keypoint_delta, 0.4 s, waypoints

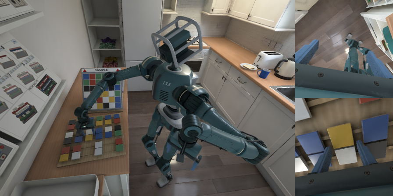R -378 845 640, 1 100 1, -97 2 -22, 57. L 165 580 325, 0 100 0, -76 0 65, 110. Base. Camera 876, 2 62 78, 100 -4 0

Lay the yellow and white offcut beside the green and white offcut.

R500500500481500495518499504 L500500500
